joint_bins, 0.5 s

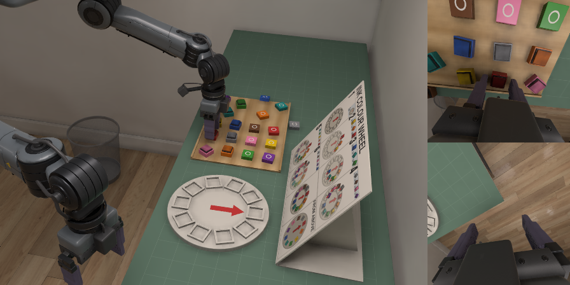R joints -14 -1 2 112 -1 -97 -2, 349 -259 957, 0 0 -100, 0 -100 0, 94. L joints -29 1 23 101 -37 -70 32, 208 357 834, -1 0 -100, 28 -96 0, 46. Torso joints 643. Base. Camera 790 -589 1641, -41 68 -61, 85 53 2

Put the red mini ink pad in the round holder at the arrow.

128 128 128 128 128 128 128 255 129 131 124 123 133 131 127 54 128 128 128 128
